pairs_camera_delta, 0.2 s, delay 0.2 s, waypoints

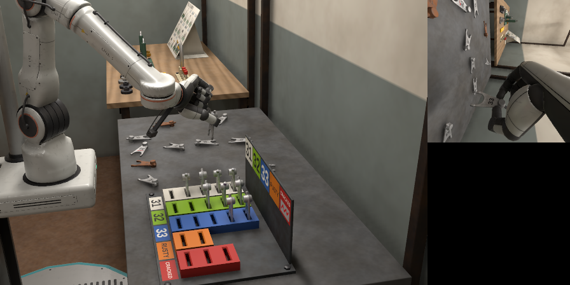R 6 -75 1498, 78 38 50, -32 -45 83, 9, tips 24 42 155, 26 80 157, 9 64 89, -15 61 80, -31 60 72. Base. Camera 665, -2 -92 -38

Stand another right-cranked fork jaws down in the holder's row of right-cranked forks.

position x=-47 y=+7 z=-92 rotation rx=+0.2 ry=+12.5 rz=-20.4 grip=-9 thumb thumb_x=+1 thumb_y=+11 thumb_z=-4 index index_x=+2 index_y=-11 index_z=-6 middle middle_x=+0 middle_y=-1 middle_z=+1 ring ring_x=+0 ring_y=+0 ring_z=+0 little little_x=+1 little_y=+0 little_z=+0 | base forward=+0 left=+0 turn_left=+0.0
